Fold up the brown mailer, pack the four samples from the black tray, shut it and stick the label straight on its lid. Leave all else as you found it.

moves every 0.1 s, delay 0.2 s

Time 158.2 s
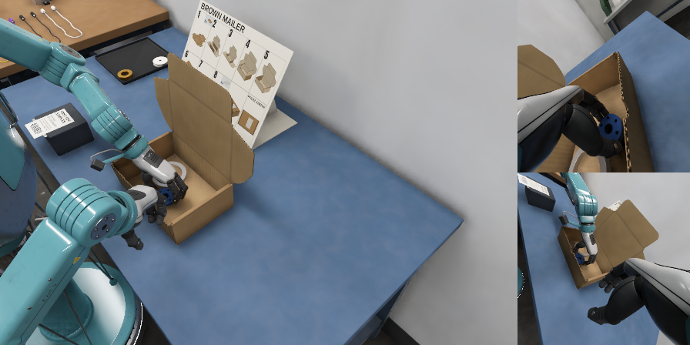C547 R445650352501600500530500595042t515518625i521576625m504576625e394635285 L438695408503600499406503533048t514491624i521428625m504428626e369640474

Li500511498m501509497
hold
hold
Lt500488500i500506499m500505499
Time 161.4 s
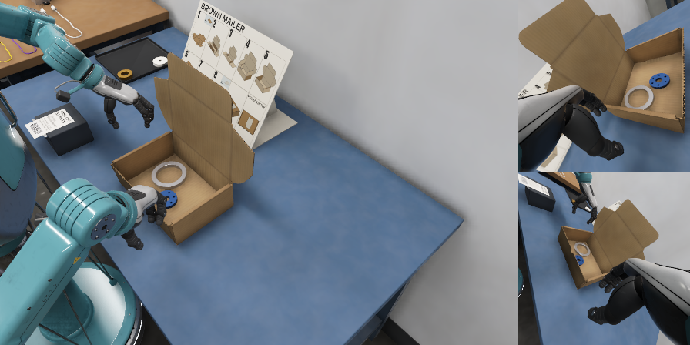C547 R445650352501600500530500595042t515518625i521576625m504576625e394635285 L411668455503600500401503487066t515494624i521413626m504413625e338628509

L497506554500486500500
L498507555500486500500
L499506555500487500500
L499506555501487500500
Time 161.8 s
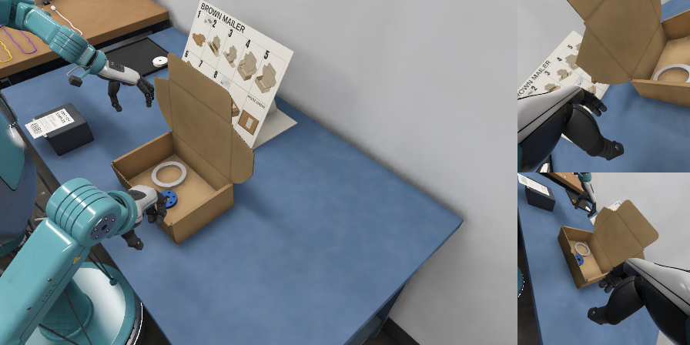C547 R445650352501600500530500595042t515518625i521576625m504576625e394635285 L409671481503600500407503465066t515494624i521413626m504413625e326620516

L499506554501486500500
L498506554500486500500
L498506555500486500500
L499506555501486500500
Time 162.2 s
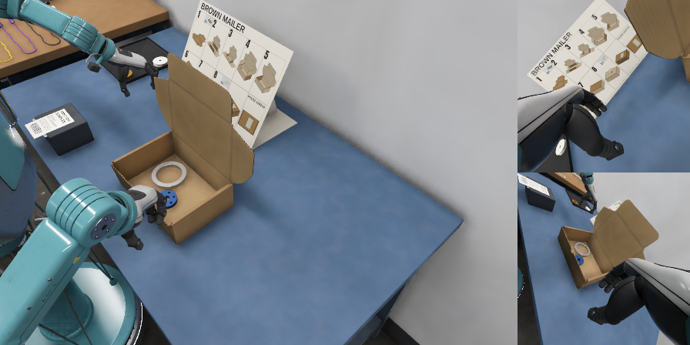C547 R445650352501600500530500595042t515518625i521576625m504576625e394635285 L408673501502600501414502449066t515494624i521413626m504413625e319614518

L499506554500486500500e497491503
L499506554500487500500
L499506555501487500500
L498506554501486500500
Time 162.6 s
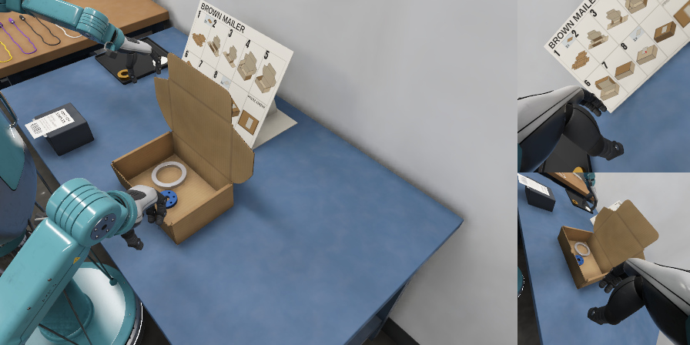C547 R445650352501600500530500595042t515518625i521576625m504576625e394635285 L408676524502600501426502433066t515494624i521413626m504413625e318610519

L499505554501486499500
L499506554500486500500
L499506555500487500500
L499506552501487500500
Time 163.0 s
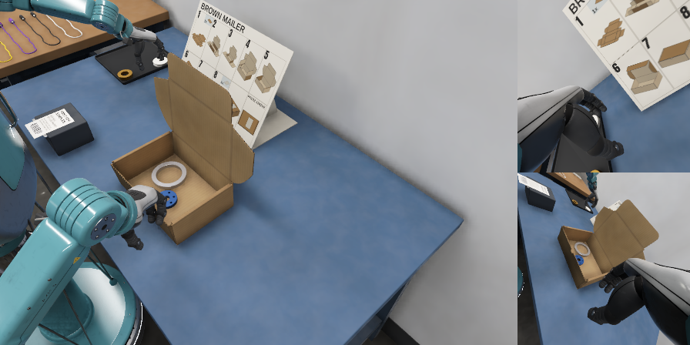C547 R445650352501600500530500595042t515518625i521576625m504576625e394635285 L407678547501600502441502420066t515494624i521413626m504413625e321612519

L498505548501488500500
L499504541501490500500
L500503532501492500500
L500503521501494500500
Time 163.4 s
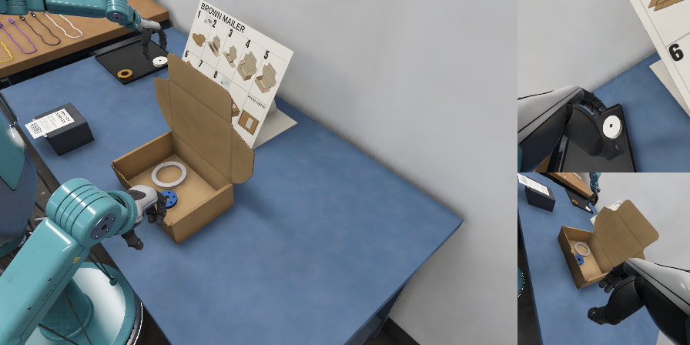C547 R445650352501600500530500595042t515518625i521576625m504576625e394635285 L406681568501600501455502411066t515494624i521413626m504413625e329615518

hold
hold
hold
hold
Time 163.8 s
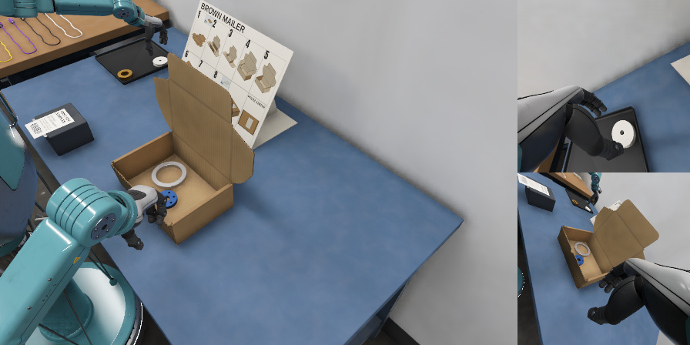C547 R445650352501600500530500595042t515518625i521576625m504576625e394635285 L406681573501600502460502408066t515494624i521413626m504413625e332616517

L500505501t500503500i500497500m500497500
L500511502
L501517502
L501521502e508506495
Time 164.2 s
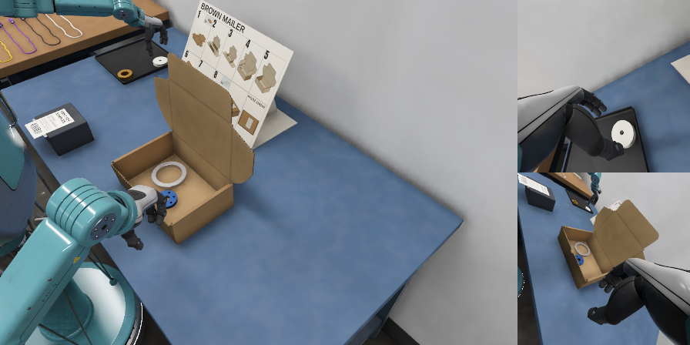C547 R445650352501600500530500595042t515518625i521576625m504576625e394635285 L406684574501600502460502408070t515496624i521410626m504410625e333617516

L500523501501501500500e508507496
L500521500e508508495
L500517500
L500512500
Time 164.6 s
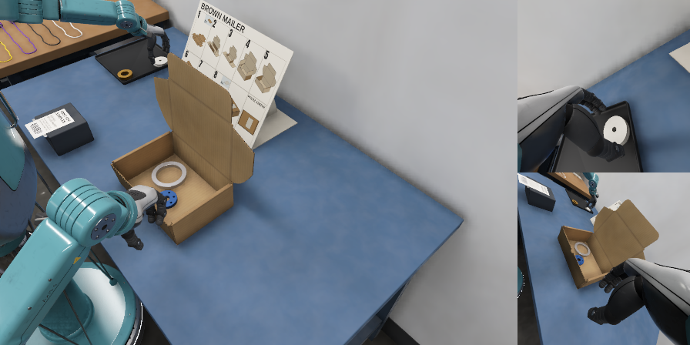C547 R445650352501600500530500595042t515518625i521576625m504576625e395635285 L406692574501600503459503409071t515496624i521410626m504410625e337620514

L500506500
L500502500
hold
hold
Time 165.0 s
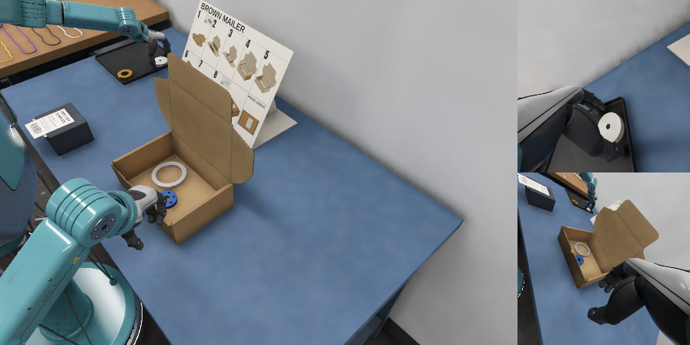C547 R445650352501600500530500595042t515518625i521576625m504576625e394635285 L406695574501600503459503409071t515497624i521410626m504410625e339621513

Lt500494500i500504500m500505500
hold
Li500504500m500505500
Lt500494500i500504500m500505500
Li500504500m500505500
Lt500494500i500504500m500505500
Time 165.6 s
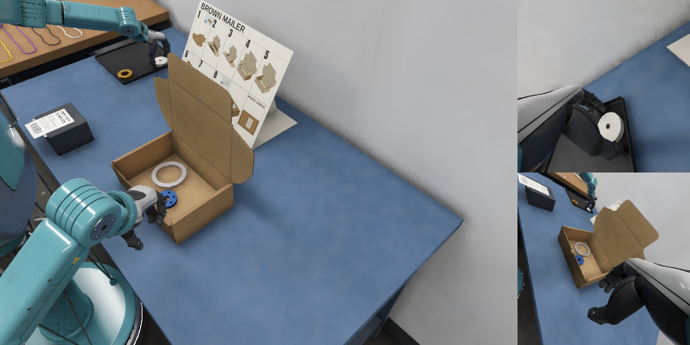C547 R445650352501600500530500595042t515518625i521576625m504576625e394635285 L406695574501600503459503409063t515494624i521415626m504415625e339621513

Lt500494500i500505500m500505500
Li500505500m500505500
Lt500495500i500505500m500505500
Lt500495500i500505500m500505500
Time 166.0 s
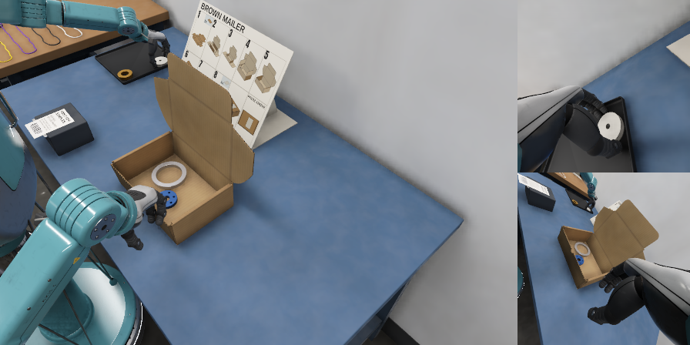C547 R445650352501600500530500595042t515518625i521576625m504576625e394635285 L406695574501600503459503409053t515489624i521420626m504422625e339621513

Lt500499500i500506500m500505500
Lt500498500i500501500m500501500
Lt501490499i500505499m500501499
Lt501482498i500509498m500503499
Lt501478497i500512497m500506498
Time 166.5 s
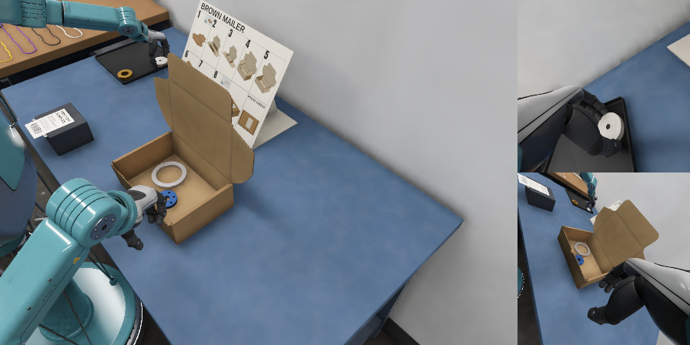C547 R445650352501600500530500595042t515518625i521576625m504576625e394635285 L406695574501600503459503409048t515489624i521425626m504426625e339621513

hold
Lt502478497i499514497m500507498
hold
hold
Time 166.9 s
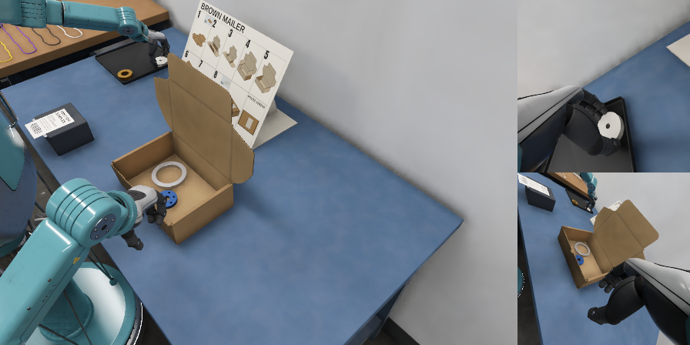C547 R445650352501600500530500595042t515518625i521576625m504576625e394635285 L406695574501600503459503409046t515487624i521426625m504427625e339621513

L500490500
L500477499
L500463491500504499500
L501458479500509499500
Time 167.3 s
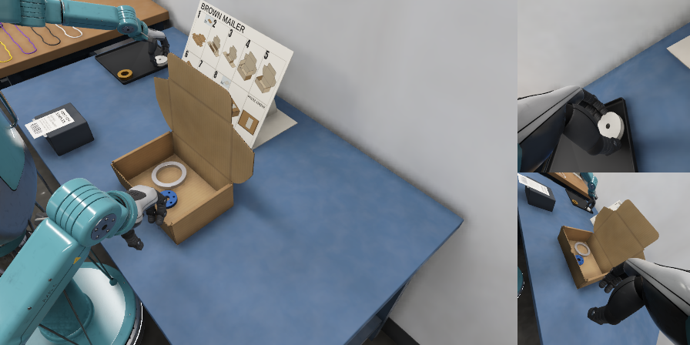C547 R445650353501600500530500595042t515518625i521576625m504576625e394635285 L406691574501600503459503409045t515487624i521426625m504427625e336619515

L501468464500514500500
L501482451499519501500
L501491444499522501500
L502493443499523500500
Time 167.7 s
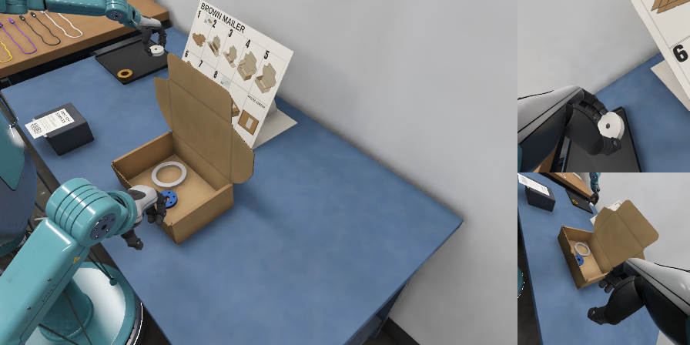C547 R445650352501600500530500595042t515518625i521576625m504576625e394635285 L407678560502600503443504418045t515487624i521426625m504427625e323612519

L502494443499524500500e484488503
L502495442499524500500e488488503
L501495442499523500500
L502494442499523500500
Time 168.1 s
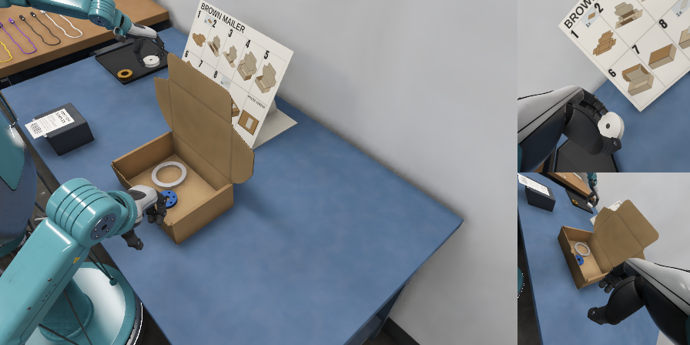C547 R445650352501600500530500595042t515518625i521576625m504576625e394635285 L408675533503600502417504445045t515487624i521426625m504427625e316608520

L502494443499524500500
L502495443499524500500
L502495443499523501500
L502494443499523501500
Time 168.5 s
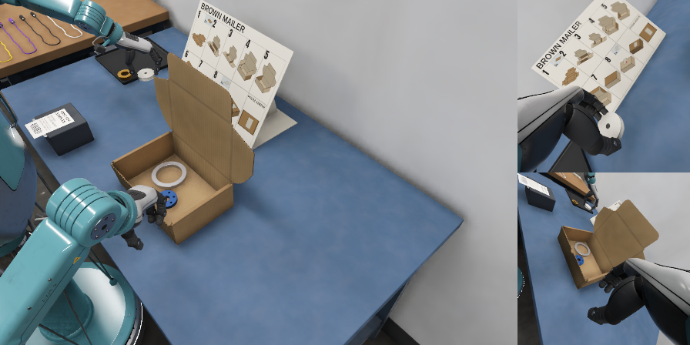C547 R445650352501600500530500595042t515518625i521576625m504576625e395635285 L409673509503600501403504475045t515487624i521426625m504427625e314607520

L502494443500523500500
L502494443500523500500
L502494444499523500500
L503494444499522500500
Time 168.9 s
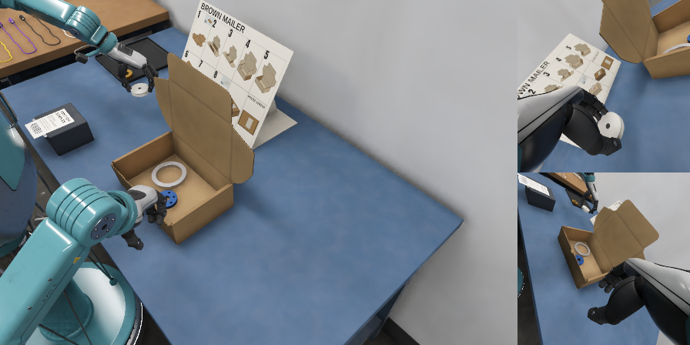C547 R445650352501600500530500595042t515518625i521576625m504576625e395635285 L409670488503600501400503504045t515487624i521426625m504427625e318610520

L507495445499520500500e528513494
L513497446500518500500e536516491
L523499450500513500500t501478497m501506499
L531501454500509500500
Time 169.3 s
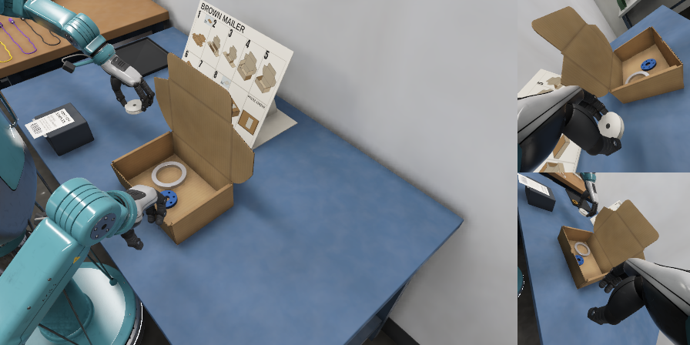C547 R445650352501600500530500595042t515518625i521576625m504576625e394634285 L413668462503600499407503536045t515487624i521426625m504427625e330616517

L537501457499506500500
L538502458500504500500
L538502459500504500500
L539502459500504499500
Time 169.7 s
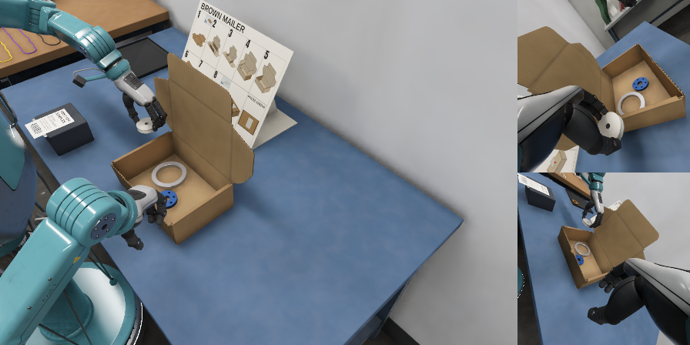C547 R445650352501600500530500595042t515518625i521576625m504576625e395635285 L427669446502600499410503543045t515486624i521425625m504426625e350625507

L539503459500504499500
L538503459500504499500e541500464
L537502460499504500500
L535501463499503499500
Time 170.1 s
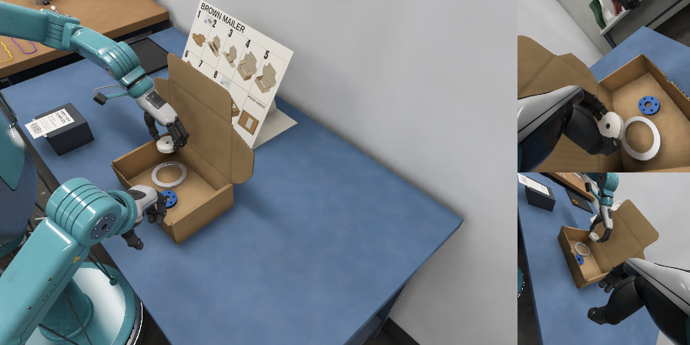C547 R445650352501600500530500595042t515518625i521576625m504576625e395635285 L445670427502600499413502549045t515486624i521425625m504426625e369627492

L530502468500502499500
L524501475500502499500
L514501486
L505500495
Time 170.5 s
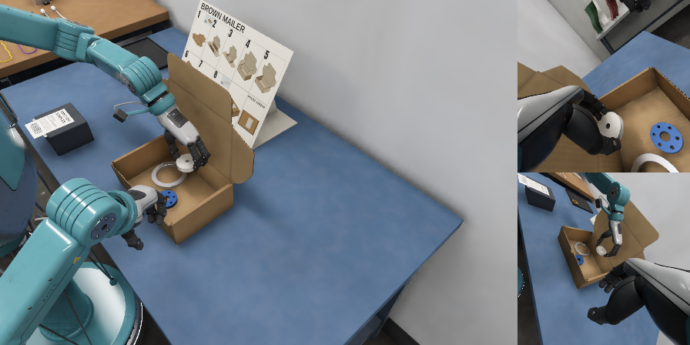C547 R445650352501600500530500595042t515518625i521576625m504576625e395635285 L456671415502600499415502552045t515486624i521425625m504426625e381625477

hold
hold
hold
L500510501
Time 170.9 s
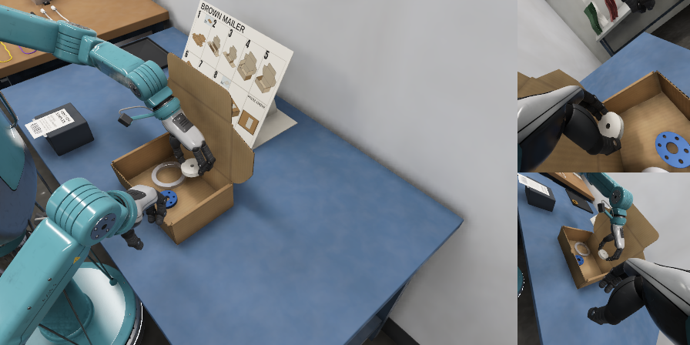C547 R445650352501600500530500595042t515518625i521576625m504576625e395635285 L457671414503600498415503552045t515487624i521425625m504426625e381625476

L500520501
L500530500
L500535499
L500538500
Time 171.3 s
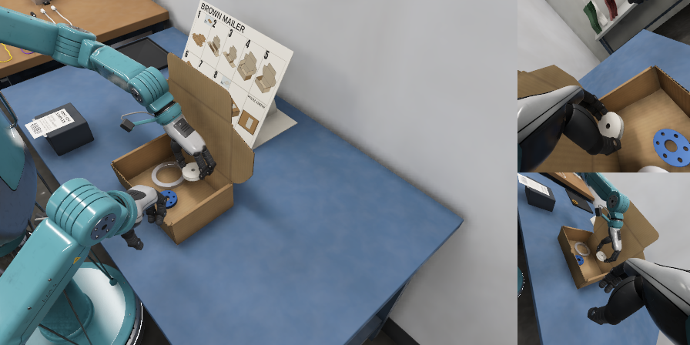C547 R445650352501600500530500595042t515518625i521576625m504576625e395635285 L457678414502600498415503552045t515487624i521425625m504426625e380628474

L500536500
L500529500
L500520500
L499511500
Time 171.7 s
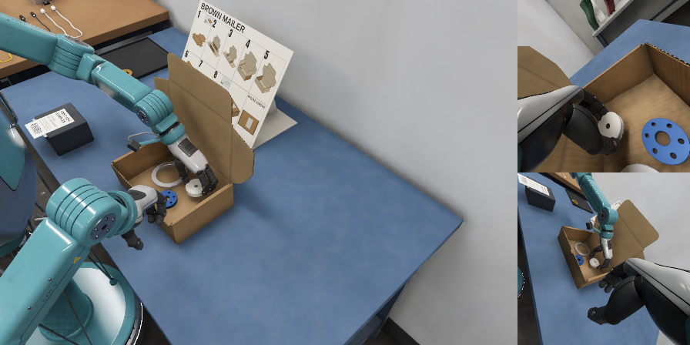C547 R445650352501600500530500595042t515518625i521576625m504576625e395635285 L457693414502600498415503552045t514487624i521425625m504426625e378633470

L500504500
hold
hold
Lt502484498i500510499m500505499
L500501500t501494500i500503500m500502500
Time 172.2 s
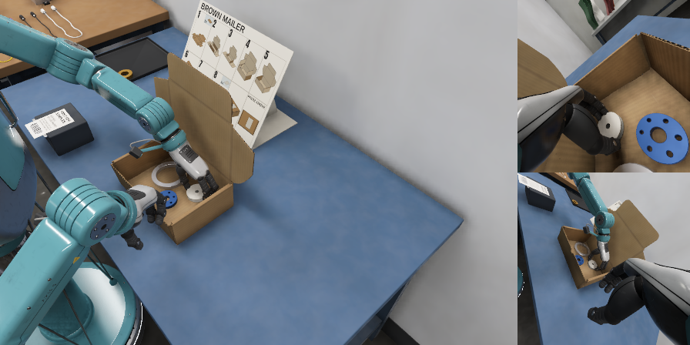C547 R445650352501600500530500595042t515518625i521576625m504576625e395635285 L457695414502600498415503552045t514487624i521426625m504426625e378634469

Lt500501500i500499500m500499500
Lt500501500m500499500
Lt500502500i500499500m500498500
Lt500503500i500498500m500498500
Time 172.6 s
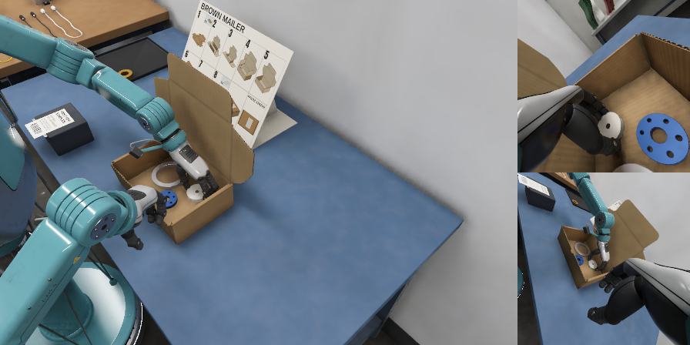C547 R445650352501600500530500595042t515518625i521576625m504576625e395635285 L457695414502600498415503552048t514488625i521424626m504425626e378634469

Lt500506500i500494500m500493500
Lt501510500i500490500m500489500
hold
Lt501507500
L500500501i500499500
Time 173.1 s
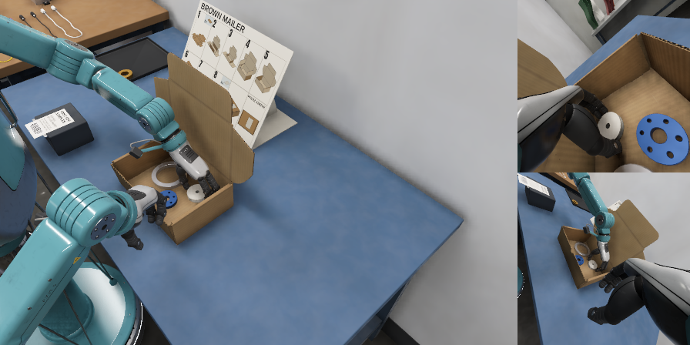C547 R445650352501600500530500595042t515518625i521576625m504576625e395635285 L457695414502600498415503552063t515494625i521415626m504416626e378634469

hold
L500497500t500501499
L500486500t500500499
L500472500t500496500e504489512
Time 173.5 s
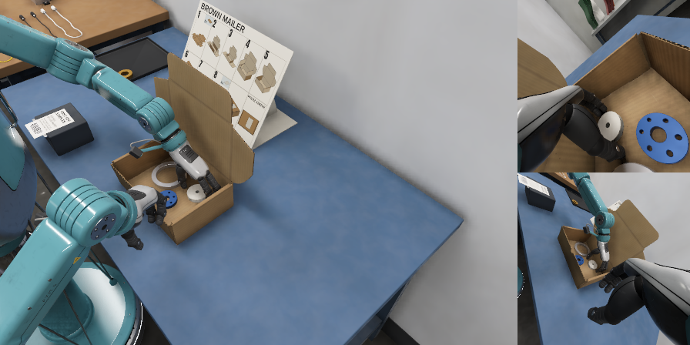C547 R445650352501600500530500595042t515518625i521576625m504576625e395635285 L457695414502600498415503552070t515499625i522413626m504413626e378634469

L500458500t500495501
L497450502
L489453512
L479463524500499500500
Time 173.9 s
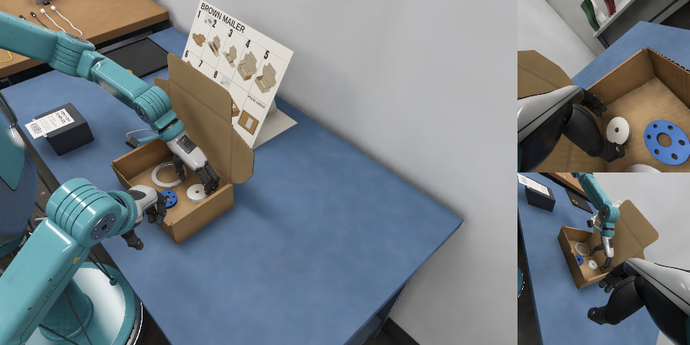C547 R445650352501600500530500595042t515518625i521576625m504576625e394635285 L456679414503600498415503552066t515494625i522413626m504413626e380629475

L469479534500498501500
L464492539500497501500
L462499540500497501500
L461500541500497501500e460496539
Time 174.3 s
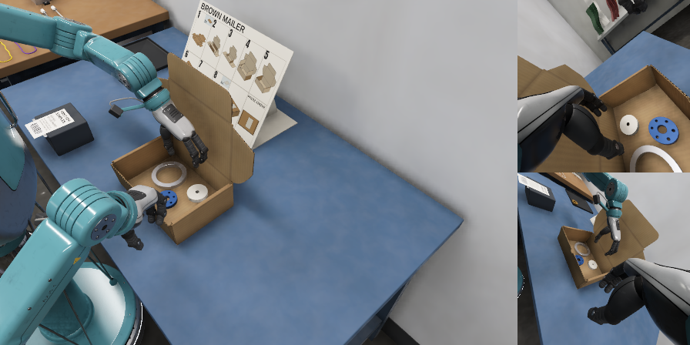C547 R445650352501600500530500595042t515518625i521576625m504576625e394635285 L445669427503600499413503550065t516494625i522413626m504413626e371627490

L461500541500497501500e458492537
L461500541500497501500e456491534
L462500541500497501500e454489531
L463499541500497500500e452485529
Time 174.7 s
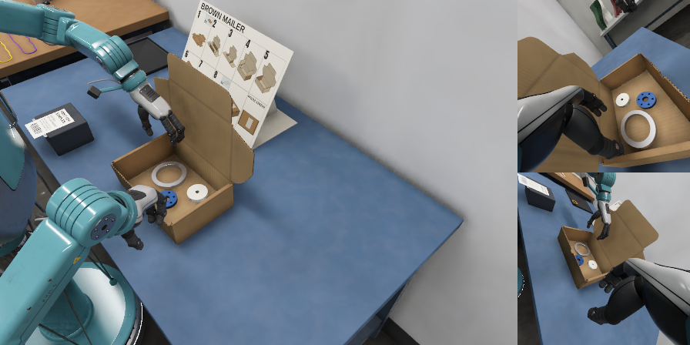C547 R445650352501600500530500595042t515518625i521576625m504576625e394635285 L431668442503600499412503547065t516494625i522413626m504413626e353624506

L463500542500496500500
L465501543500494501500
L470502546500491501500
L475505549500487501500
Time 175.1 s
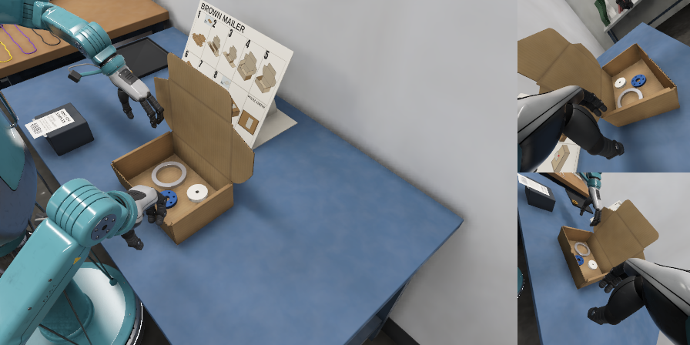C547 R445650352501600500530500595042t515518625i521576625m504576625e394635285 L415668459504600499409504541065t516494625i522413626m504413626e332617516

L480507552500483501500
L483508552500482500500
L485508553500481500500
L484508553500481500500
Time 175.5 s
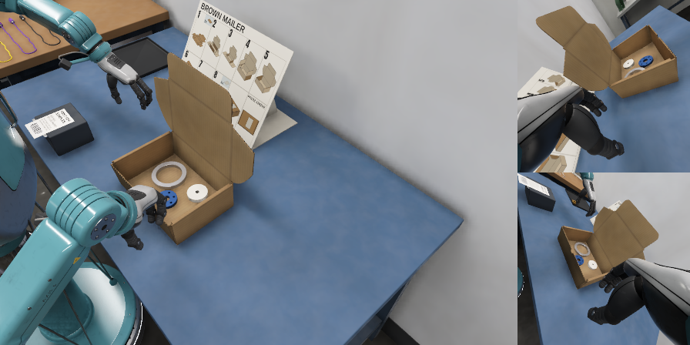C547 R445650352501600500530500595042t515518625i521576625m504576625e394635285 L404671483503600499402503519065t516494625i522413626m504413626e316608520

L484507553500481500500
L484507553500480500500
L484508553500480500500
L484508553501481500500
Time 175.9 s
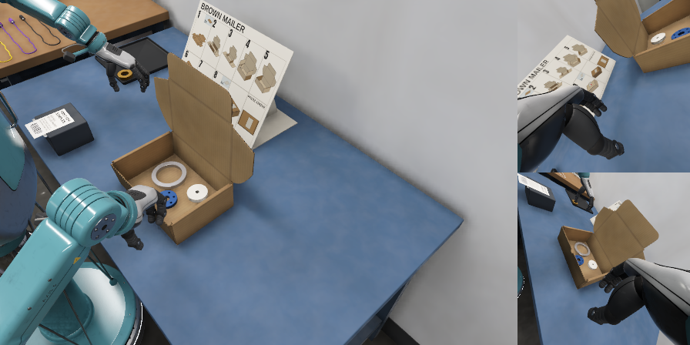C547 R445650352501600500530500595042t515518625i521576625m504576625e394635285 L398673502503600500400503495065t516494625i522413626m504413626e306600521

L484508553501481501500
L484508552500481501500
L485507552500481500500
L485507552501481500500
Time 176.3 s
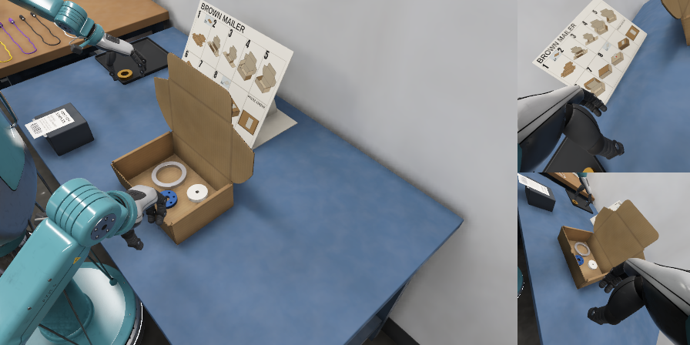C547 R445650352501600500530500595042t515518625i521576625m504576625e394635285 L392677525503600501406503467065t516494625i522413626m504413626e303595520

L485507549501482500500
L487507544500484500500
L489505536500487500500
L492503527501490500500
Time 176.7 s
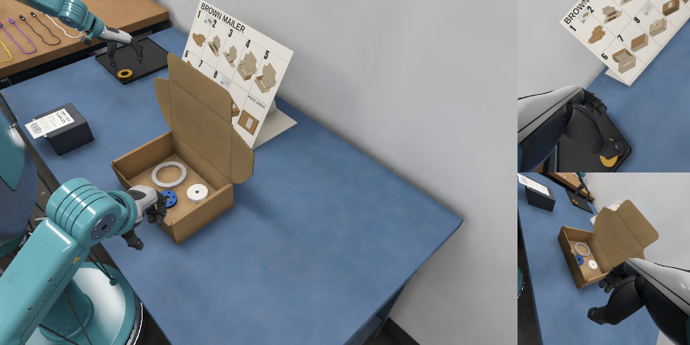C547 R445650352501600500530500595042t515518625i521576625m504576625e395635285 L385680546503600501418503443065t516494625i522413626m504413626e302595520

L496502514
L499501504501498500500
L500500500
hold
